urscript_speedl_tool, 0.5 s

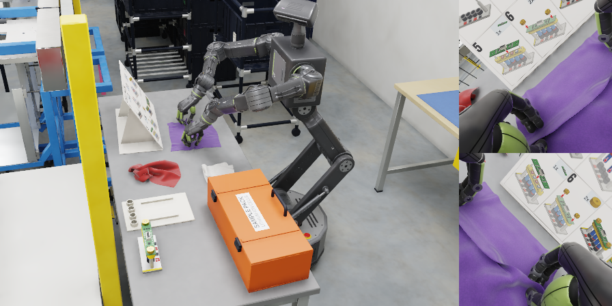R -165 1245 2133, 0 100 -1, -91 0 -42, 2, tips 16 41 121, 23 57 123, 6 58 123, -10 40 58, -21 40 53. L -123 1244 1948, 0 100 1, 100 0 7, 16, tips 16 -34 122, 23 -65 124, 6 -65 124, -10 -40 59, -21 -39 54. Base. Camera 1257, 2 55 83, 100 -3 0

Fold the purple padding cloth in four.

speedl(in_tool([0.000, 0.000, 0.000, 0.00, 0.00, 0.00]), a=5) # right
rq_move(196) # right
set_thumb([-0.002, -0.022, 0.005]) # right
set_index([0.001, 0.012, 0.002]) # right
set_middle([0.000, 0.013, 0.004]) # right
set_ring([0.000, 0.001, 0.014]) # right
set_little([0.000, -0.002, 0.005]) # right
speedl(in_tool([-0.001, 0.000, 0.001, 0.00, 0.00, 0.00]), a=5) # left
rq_move(161) # left
set_thumb([-0.001, 0.023, 0.002]) # left
set_index([0.001, -0.015, 0.001]) # left
set_middle([0.000, -0.012, 0.002]) # left
set_ring([0.000, 0.002, 0.008]) # left
set_little([-0.001, -0.001, 0.008]) # left
set_base([0.000, 0.000, 0.000])
